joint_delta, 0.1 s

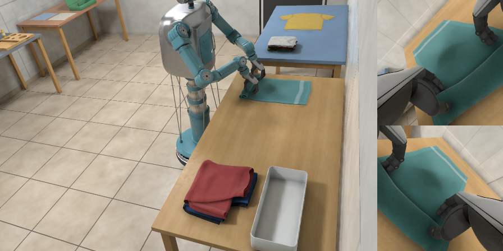R joints 40 23 -63 99 22 -84 61, 431 -84 835, -24 0 -97, 97 1 -24, 32, tips 15 23 124, 21 70 125, 4 70 125. L joints 35 24 -56 101 19 -85 56, 430 102 834, -24 0 -97, -97 0 24, 32, tips 15 -23 124, 21 -70 126, 4 -70 125. Torso joints 372. Base. Camera 933 -1927 1971, -39 71 -58, 91 39 -13

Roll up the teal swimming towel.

R491507491521459509517499t500500500i500500500m500500500 L487510494521462519516499t500500500i500500500m500501500 B500500500
